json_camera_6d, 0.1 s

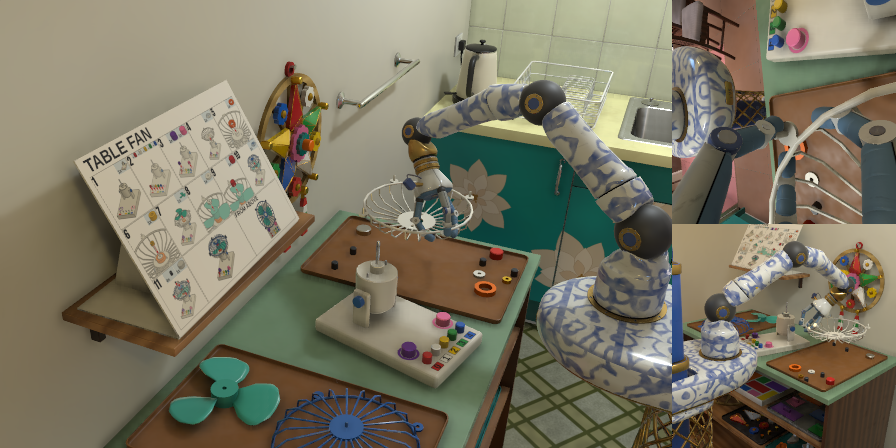R 255 17 1729, 24 95 -22, -26 28 92, 37, tips 0 -9 148, 28 20 146, -29 20 147. Base. Camera 1007, 2 -88 -47
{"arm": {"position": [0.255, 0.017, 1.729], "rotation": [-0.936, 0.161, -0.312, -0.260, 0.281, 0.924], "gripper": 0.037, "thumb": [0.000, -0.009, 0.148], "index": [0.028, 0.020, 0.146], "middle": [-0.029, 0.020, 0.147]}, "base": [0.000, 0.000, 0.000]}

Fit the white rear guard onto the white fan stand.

{"arm": {"position": [0.249, -0.002, 1.687], "rotation": [-0.936, 0.161, -0.312, -0.260, 0.281, 0.924], "gripper": 0.022, "thumb": [0.000, 0.013, 0.135], "index": [0.029, 0.005, 0.144], "middle": [-0.029, 0.004, 0.145]}, "base": [0.000, 0.000, 0.000]}
